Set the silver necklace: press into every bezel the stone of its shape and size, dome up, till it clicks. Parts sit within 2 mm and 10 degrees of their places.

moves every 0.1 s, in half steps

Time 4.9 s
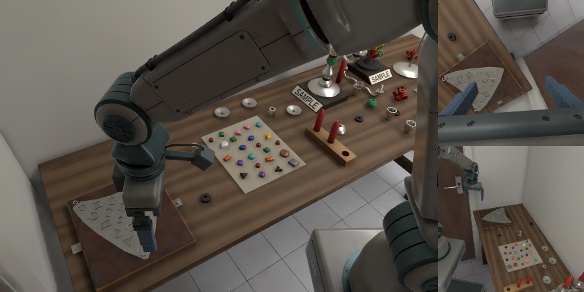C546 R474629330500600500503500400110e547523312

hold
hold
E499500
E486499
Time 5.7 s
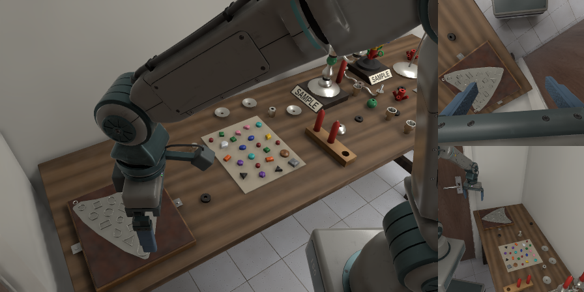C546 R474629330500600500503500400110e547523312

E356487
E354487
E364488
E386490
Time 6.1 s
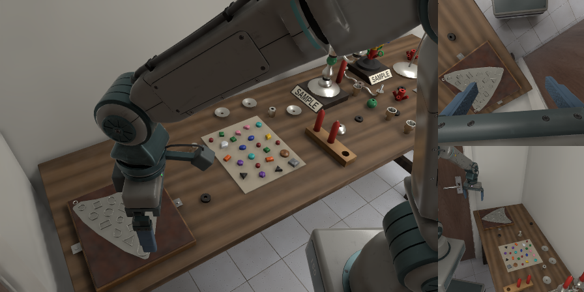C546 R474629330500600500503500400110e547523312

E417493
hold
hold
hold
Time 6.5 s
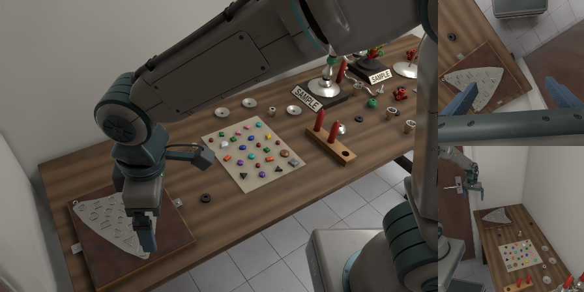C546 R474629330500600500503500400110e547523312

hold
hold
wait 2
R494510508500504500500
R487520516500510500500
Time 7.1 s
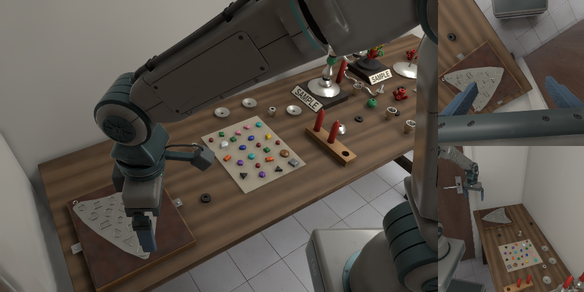C546 R474629330500600500502500400110e546523312

R481526523500522500500
R480528525500532500500
R480530525500538500500
R480530522500538500500
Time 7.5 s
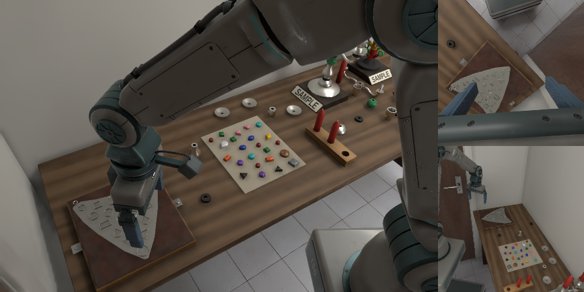C546 R470636335501600500480500402110e539526314

R480528522499538502500
R481528523500538500500
R481528523500538500500
R481528523500538500500
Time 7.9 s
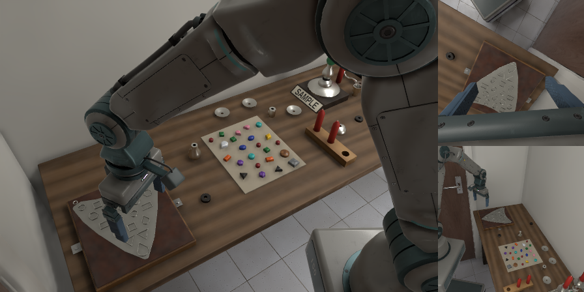C546 R466642341501600500453500412110e531530315

R481530523500538500500
R481530523500538500500
R480528522500538500500
R481528523502538501500
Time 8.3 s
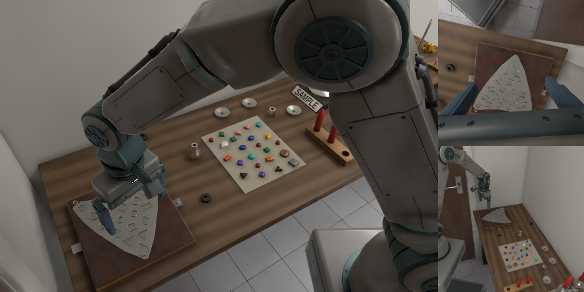C546 R461648346501600500430500429110e524535316

R480530525502538501500
R480530525500534500500
R482526522500524500500
R487520516499512502500
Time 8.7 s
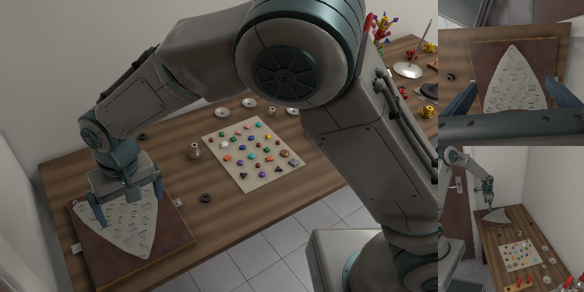C546 R457654351501600500415501448110e517540317

R494510508
hold
hold
hold
hold
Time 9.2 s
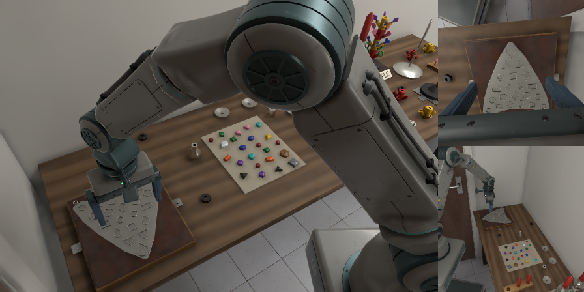C546 R456656352500600499414500449110e516541318

R509500508
R522500518
R537500530
R551500542
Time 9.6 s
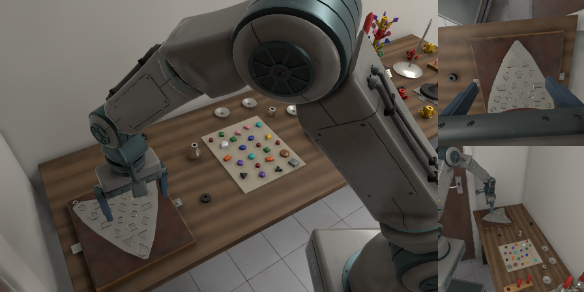C546 R461656355500600499414500449110e518540319

R567500551
R577500560
R581500565
R581500565501500498500
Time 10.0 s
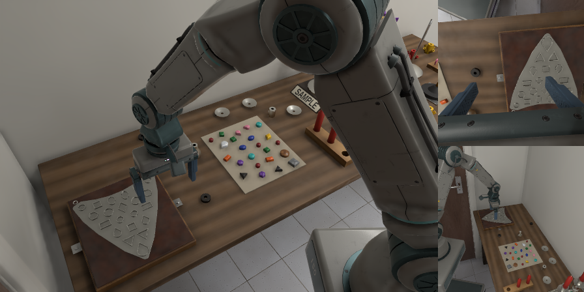C546 R477656368500600499414499449110e525536326

R582500564
R584500565
R582500567
R581500565
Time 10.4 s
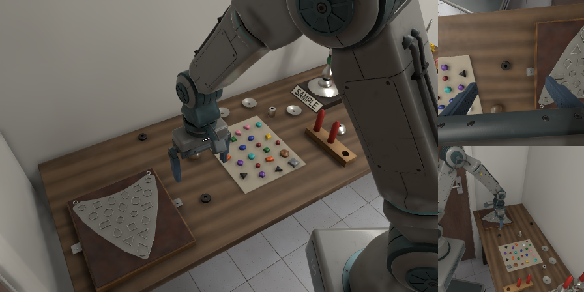C546 R495656382500600500414500449110e532533333

R582502564
R582502564
R581500565502502501500
R581500565
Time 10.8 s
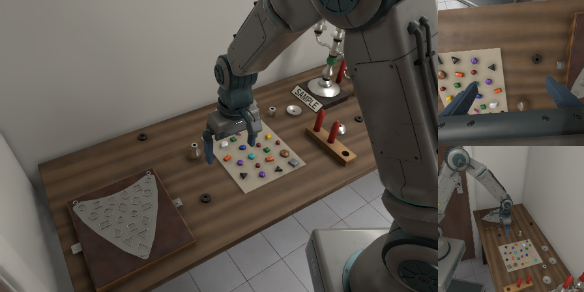C546 R513656395500600500414500449110e538533341

R576500562
R570500557
R559500548
R547502538
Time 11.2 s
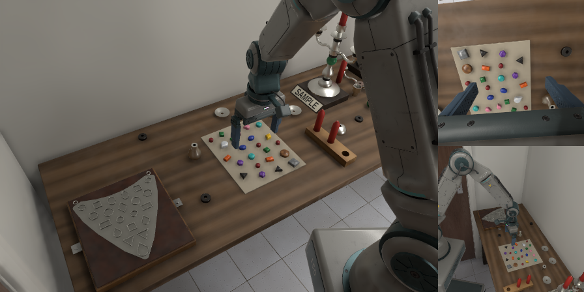C546 R528656408499600500414499450110e544533349

R533502526
R520500516
R509498508
hold
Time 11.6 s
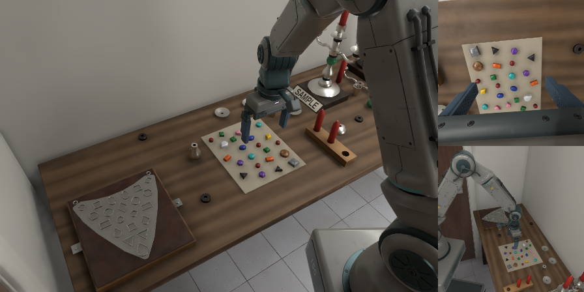C546 R533656412499600500414500450110e546534351

hold
hold
R500512500
R498526499
R497544497
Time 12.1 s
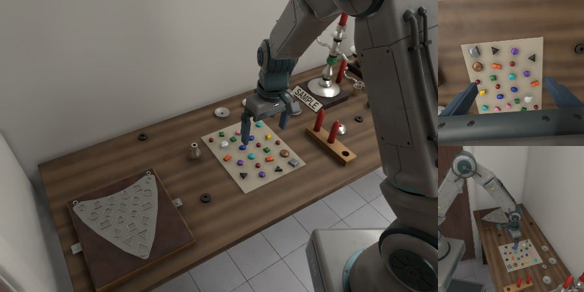C546 R533659412500600500414500450110e545535353

R497558497500500500460
R496570499500502500460
R496574499500502500460
R494566498500500500460
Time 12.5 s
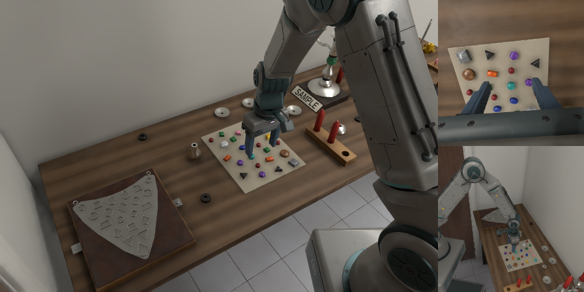C546 R532673411500600500413500450062e541543361

R497554497500500500460
R498538499
R500524500
R500512500
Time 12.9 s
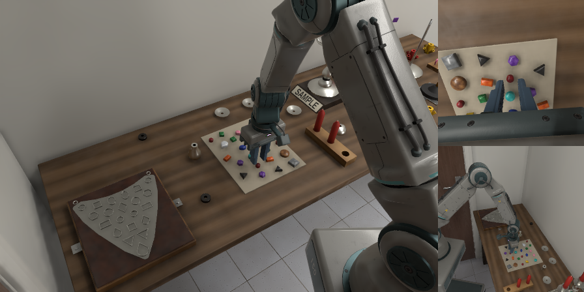C546 R532682411500600500413500450022e539548366

hold
hold
hold
R500506500
R501514498
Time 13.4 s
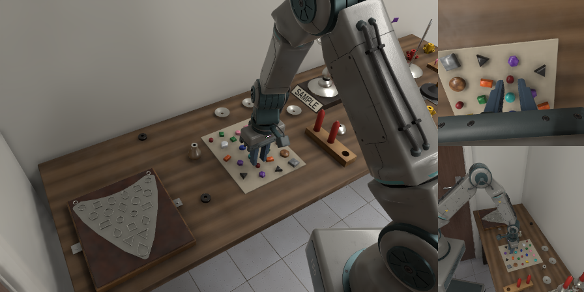C546 R532683411500600500413500450022e539549367

R503518500
R503516500
R500512500
R500508500
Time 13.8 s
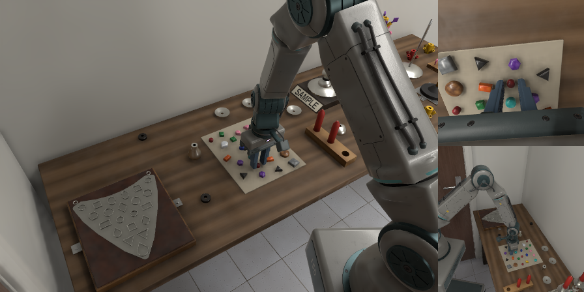C546 R532687411500600500413500450022e538551369

hold
R500500500500498500500
R498500499500498500478
hold
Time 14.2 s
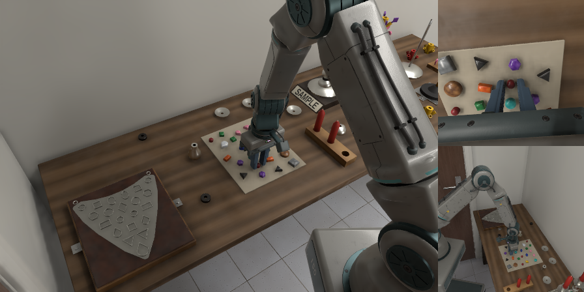C546 R532687411500600500414500450013e538551369

R500500500
hold
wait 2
R500488500
R498474499
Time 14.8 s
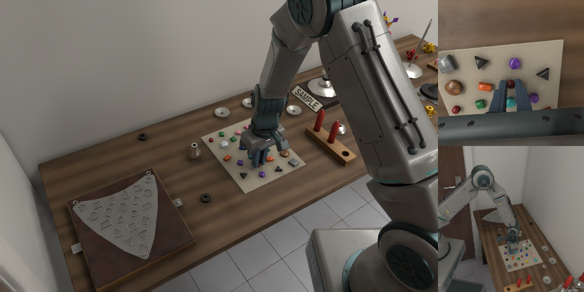C546 R532686411500600500414500450013e539550369

R485462493
R469458488
R444460480
R423464474
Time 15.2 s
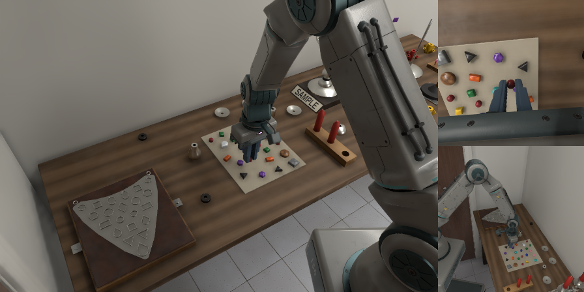C546 R523677408500600500414500450013e536545361

R410466468
R405470464
R404472466
R404474466
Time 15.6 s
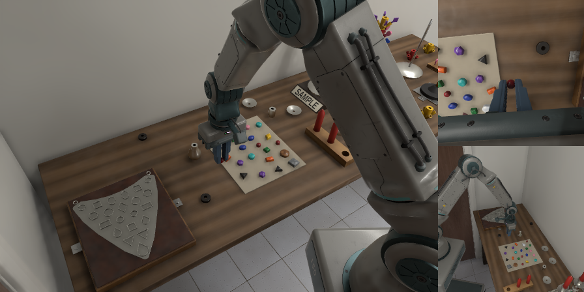C546 R502670401500600500414500450013e527544350

R402478465
R402480465
R402484465500502500500
R402488465
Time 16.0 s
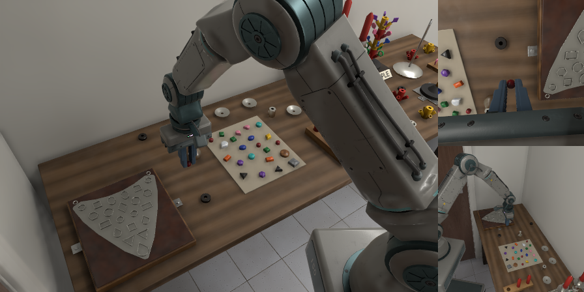C546 R481666393500600500413500450013e519546342

R400492465
R400496465
R400502465
R400506465
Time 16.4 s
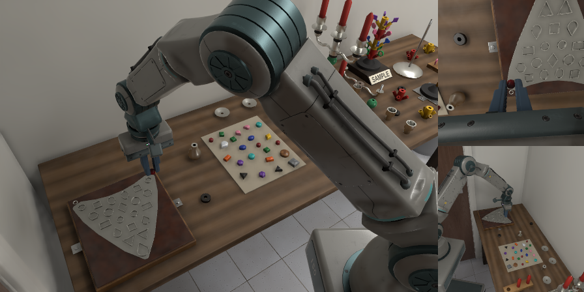C546 R459666386501600500413501450013e510552336

R401510466
R402512465
R402516465
R401518466
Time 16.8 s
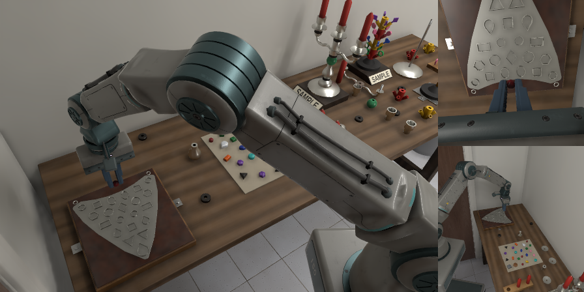C546 R438669378501600500413501450013e500563333

R407520469
R417522472
R434526477
R449528484499502502500
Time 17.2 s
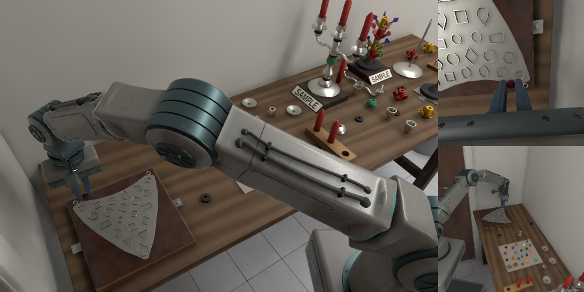C546 R421674372501600500413501450013e492578332

R471526492
R488520496
R497510500
R500504500
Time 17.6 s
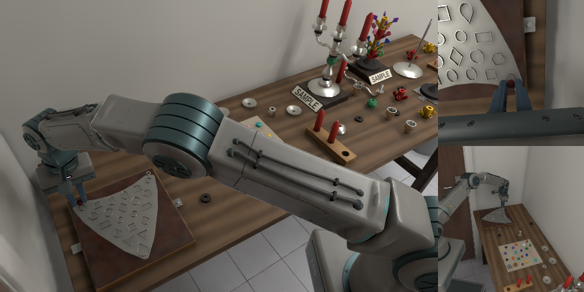C546 R418678371500600500413500451013e490585332

hold
hold
R500506500
R501512498
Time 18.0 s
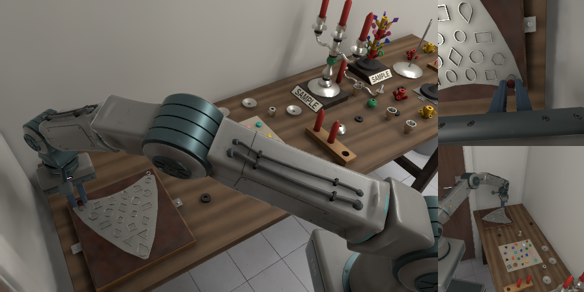C546 R418679371500600500413500451013e490585332

R501514498
R501514498
R500514500
R500512500
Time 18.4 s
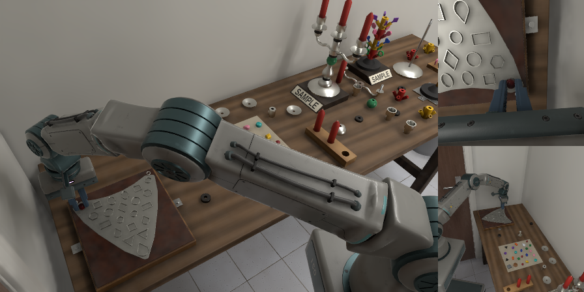C546 R419682371500600500413500451013e489587332

hold
hold
R500504500500500500510
R500504500500500500506
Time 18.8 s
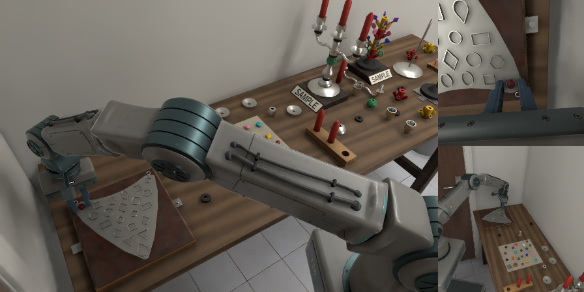C546 R419682371500600500413500451021e489587332

hold
hold
R500494500
R500484500
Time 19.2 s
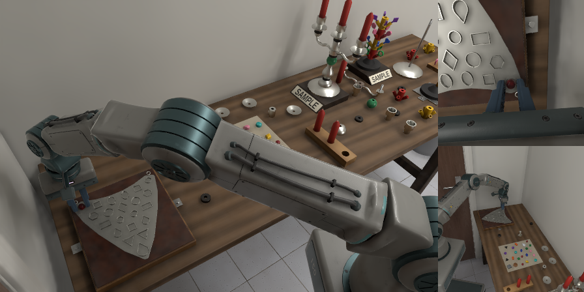C546 R419682371500600500413500451019e489587332

R500482500
R500486500
R500496500500500500481
R500502500
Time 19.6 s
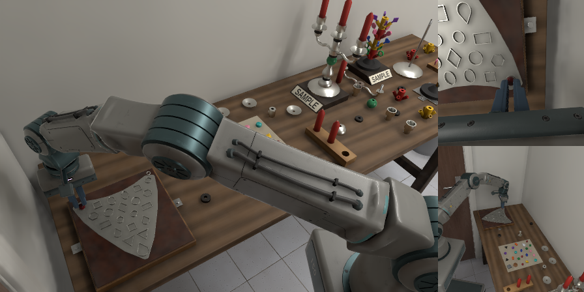C546 R419679371500600500413500451000e490585332

R500510500
R500516500
R502520501
R500526500
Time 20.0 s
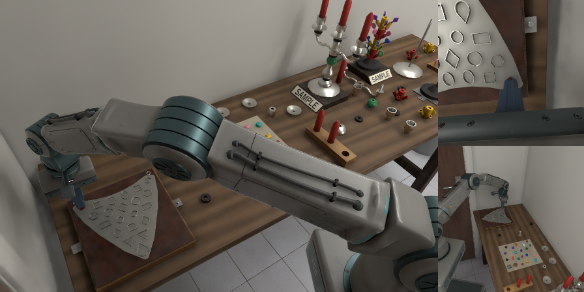C546 R419681371499600500413499450000e489586332

R500530500
hold
hold
R502516501
R502502501
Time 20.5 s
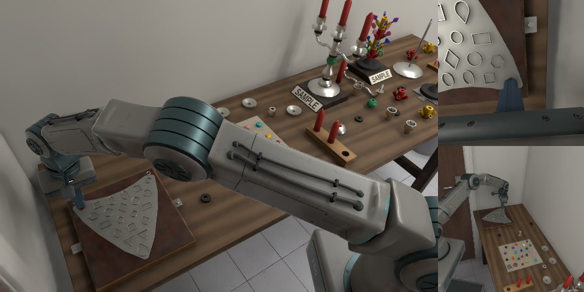C546 R419681371499600500413500450000e489586332

R502490501
R504476501500500500523
R518466507
R536466516500498500500
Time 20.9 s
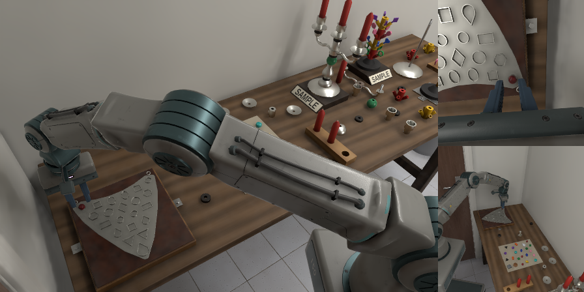C546 R420677371500600500413500451023e491582332

R561468529
R579470536500498500500e533430501
R589474539500496500500e537430505
R593476541501494498500
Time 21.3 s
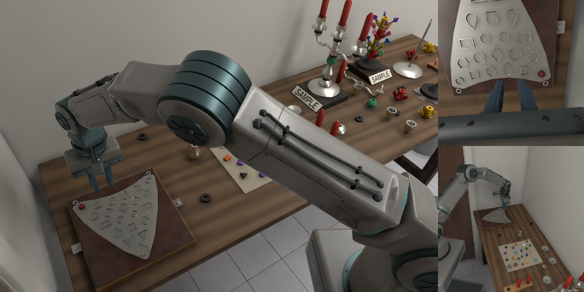C546 R436670379499600500414499449023e498567333

R594478546501496498500
R596480544500496500500
R596484544500496500500
R596486544500494500500
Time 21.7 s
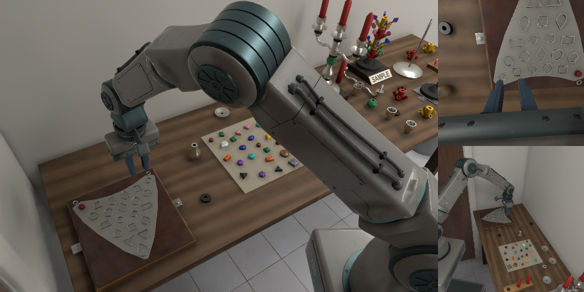C546 R457666388499600500416499446023e508555338

R596490544
R596494544501496498500
R597500545501494498500
R597502545
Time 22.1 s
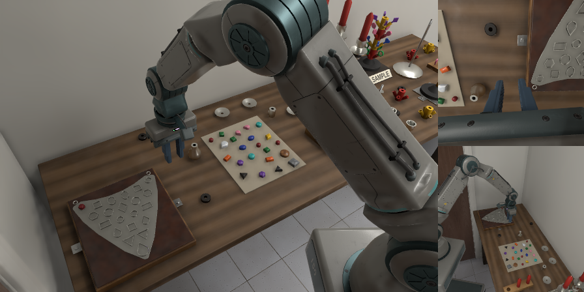C546 R478665398499600500418500443023e517548344

R597506545498496499500
R594510546500494500500
R596514544
R596516544501496498500
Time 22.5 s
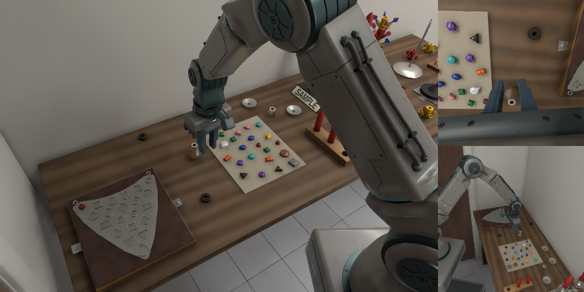C546 R499667408499600500420499440023e527545352

R593520544501494498500
R593524544
R596526544500496500500
R593526544500496500500
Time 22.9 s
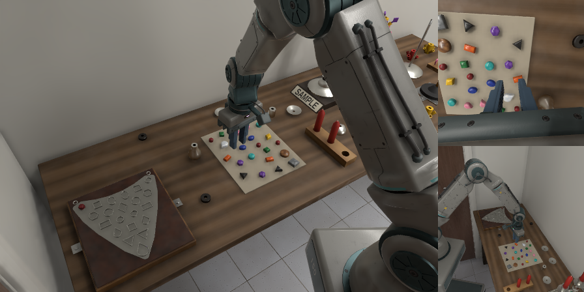C546 R519672417500600500422500437023e535546361

R585528541500496500500
R578530537
R563530530
R546530522
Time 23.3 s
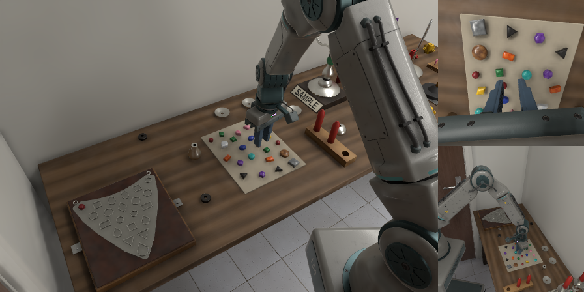C546 R536678425500600500423500436023e543550371

R525528510
R512524504
R502514501
hold
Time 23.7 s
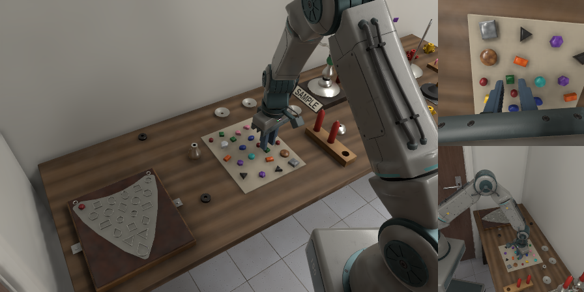C546 R540683427500600500423500436023e545553375

hold
hold
R501506498
R504514498
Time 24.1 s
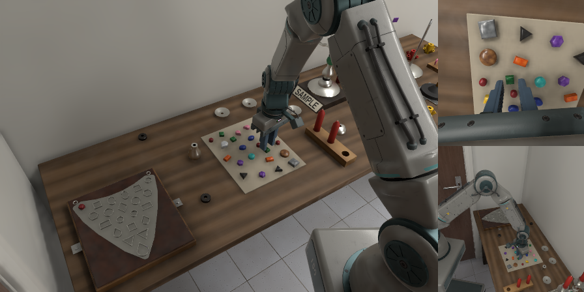C546 R540684426500600500423500436023e545553375

R503518500
R502516501500502500500
R500512500
R498508499
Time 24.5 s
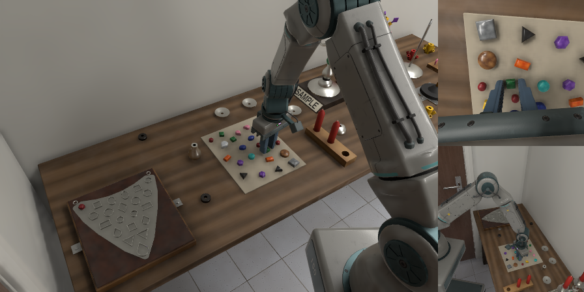C546 R540687426500600500423500437023e545555376

hold
R500500500
R500500500500500500477
hold
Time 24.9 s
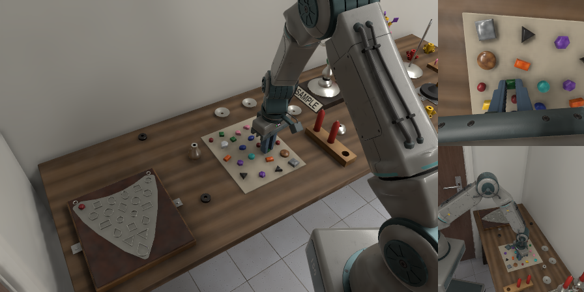C546 R540687426500600500423500437014e544555377

R500500500
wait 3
R500486500
R498472499
R485462490
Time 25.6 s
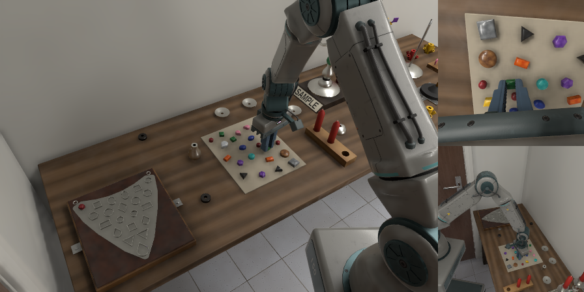C546 R540684426500600500423500437014e545554375

R467458484
R443460472
R423462461500502500500
R410466455500504500500
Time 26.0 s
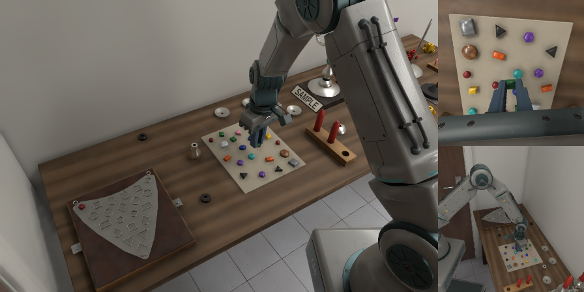C546 R528676421500600500422500437014e539548367

R406470454498504499500
R407472456498504499500
R406474454500504500500
R404476453500506500500
